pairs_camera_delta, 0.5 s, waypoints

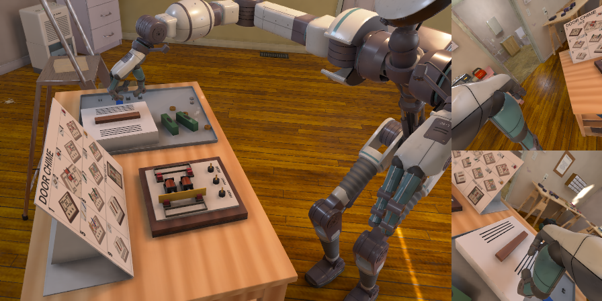R -346 -186 1352, -5 83 56, -80 30 -51, 20, tips 24 30 134, 25 87 135, 9 54 93. L 304 88 663, -5 82 57, 72 -37 59, 119, tips 22 14 152, 30 -130 154, 6 -130 154. Base. Camera 732, 5 -82 -57

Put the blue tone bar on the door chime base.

R: position x=-71 y=-40 z=+127 rotation rx=-0.7 ry=+16.4 rz=+11.2 grip=+1 thumb thumb_x=+0 thumb_y=+0 thumb_z=+0 index index_x=+0 index_y=+0 index_z=+0 middle middle_x=+0 middle_y=+1 middle_z=+0 | L: position x=+0 y=+0 z=+0 | base forward=+0 left=+0 turn_left=+0.0
